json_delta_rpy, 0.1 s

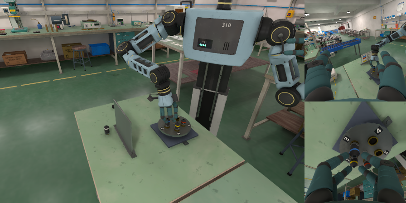R 333 -96 102, -4 30 -95, -99 -11 0, 27, tips 19 -21 131, 19 22 131, -19 15 129, -19 -15 129. L 309 290 476, 49 -87 -7, -87 -48 -16, 112, tips 19 66 131, 19 -66 131, -19 -66 131, -19 66 131. Base. Camera 975 134 596, -76 -40 -51, -47 88 2

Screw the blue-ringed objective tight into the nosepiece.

{"right": {"position": {"x": -2.8, "y": -2.2, "z": 0.2}, "rotation": {"roll": 0.1, "pitch": -0.2, "yaw": 12.1}}}
